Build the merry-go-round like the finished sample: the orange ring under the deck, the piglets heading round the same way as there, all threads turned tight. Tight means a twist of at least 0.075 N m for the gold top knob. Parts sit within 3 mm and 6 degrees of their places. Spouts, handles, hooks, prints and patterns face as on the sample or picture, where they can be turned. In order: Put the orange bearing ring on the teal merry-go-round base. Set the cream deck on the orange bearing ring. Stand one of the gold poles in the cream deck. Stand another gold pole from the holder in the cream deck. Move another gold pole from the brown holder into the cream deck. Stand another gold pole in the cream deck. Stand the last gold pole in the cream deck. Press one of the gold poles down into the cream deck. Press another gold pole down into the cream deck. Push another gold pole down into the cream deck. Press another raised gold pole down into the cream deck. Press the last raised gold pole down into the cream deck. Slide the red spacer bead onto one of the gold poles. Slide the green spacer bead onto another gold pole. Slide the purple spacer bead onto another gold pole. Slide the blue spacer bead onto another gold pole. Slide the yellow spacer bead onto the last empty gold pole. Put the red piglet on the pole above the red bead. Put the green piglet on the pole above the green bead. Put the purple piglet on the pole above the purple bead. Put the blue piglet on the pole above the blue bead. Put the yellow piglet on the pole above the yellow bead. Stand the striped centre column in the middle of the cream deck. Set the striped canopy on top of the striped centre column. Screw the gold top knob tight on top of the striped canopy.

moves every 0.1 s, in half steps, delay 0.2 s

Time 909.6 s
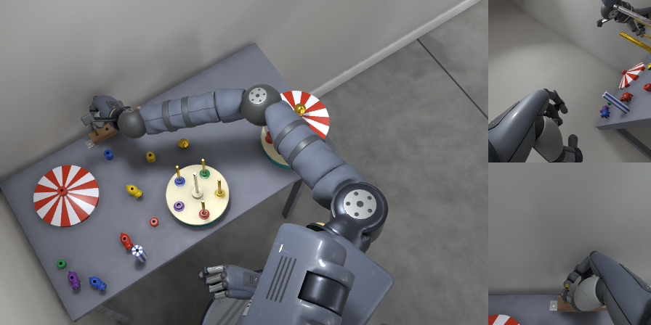C569 R415825403448584486475500597000t515537624i517554625m507543567r490540559l479541553e525765388 L494819296421560485562575476025t516481607i517425607m506457574r490460566l479461559e526827221

R507434493500494500500e516462516
R518454485500486500500r499501499
R525478478500476500500
R530490475500470500500
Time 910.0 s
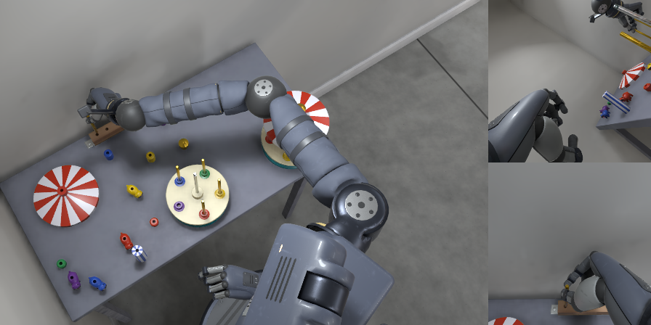C569 R415813403448584485473500596000t515537624i516554625m507544563r490541557l478541551e527759391 L494819296421560485562575476025t516481607i517425607m506457574r490460566l479461559e526827221

R531492473500468500500t502511496i502489496m500501499r500502499
R532492471500466500500
R533492470500466500500e541484519
R535490468500466500500
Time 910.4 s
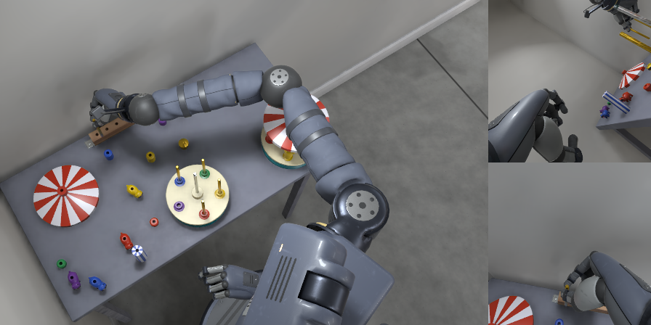C569 R421809398451584477457500590000t515537624i516554625m507544563r490542556l478542551e536756396 L494819296421560485562575476025t516481607i517425607m506457574r490460566l479461559e526827221

R536490466498464499500
R537492465498462499500
R537492465500462500500
R537492465500462500500
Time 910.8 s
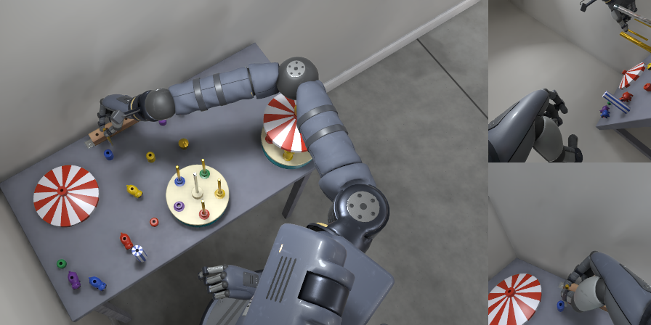C569 R429807389460584464433500574000t515537624i516554625m507545562r490543556l478542551e544753399 L494819296421560485562575476025t516481607i517425607m506457574r490460566l479461559e526827221

R537492465500462500500
R537494465500462500500
R538496463500460500500
R538498463500460500500
